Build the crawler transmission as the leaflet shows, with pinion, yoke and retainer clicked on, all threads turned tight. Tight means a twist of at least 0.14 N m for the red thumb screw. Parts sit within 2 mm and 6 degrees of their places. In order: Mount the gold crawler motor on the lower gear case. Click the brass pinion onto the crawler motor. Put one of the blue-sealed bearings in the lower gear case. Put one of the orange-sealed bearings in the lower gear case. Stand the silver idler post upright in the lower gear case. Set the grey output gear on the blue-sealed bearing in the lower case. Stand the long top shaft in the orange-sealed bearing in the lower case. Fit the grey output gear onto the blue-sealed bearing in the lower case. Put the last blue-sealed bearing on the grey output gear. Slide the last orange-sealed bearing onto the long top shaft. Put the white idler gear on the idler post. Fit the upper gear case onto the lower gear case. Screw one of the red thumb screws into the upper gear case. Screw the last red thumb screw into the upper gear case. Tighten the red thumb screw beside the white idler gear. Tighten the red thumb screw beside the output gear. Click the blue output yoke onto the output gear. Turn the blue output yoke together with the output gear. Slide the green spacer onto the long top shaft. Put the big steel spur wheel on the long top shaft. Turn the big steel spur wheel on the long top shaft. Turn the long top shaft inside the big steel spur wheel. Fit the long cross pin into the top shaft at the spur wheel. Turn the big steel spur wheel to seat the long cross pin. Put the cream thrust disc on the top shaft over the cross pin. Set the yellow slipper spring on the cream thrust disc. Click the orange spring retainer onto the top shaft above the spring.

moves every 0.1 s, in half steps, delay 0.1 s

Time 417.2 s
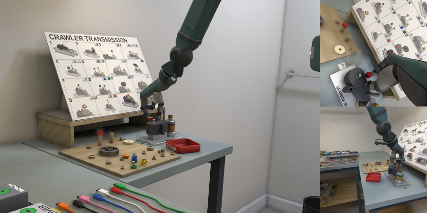C509 R497557573513598513408507538008t515530625i515563625m506544575e556428530

R469500489500496500500
R481500476500494500500i500501500
R486500469500494500500t504504499i500501500
R497498470500496500500t508507499
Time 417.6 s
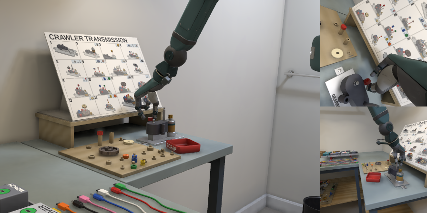C509 R493557570513598513407508535016t508523625i515563625m506544575e554430528

R519498472t510511498
R529498487500502500500t508511498
R528500510500504500500t502504499
R519500526500506500500t499499500
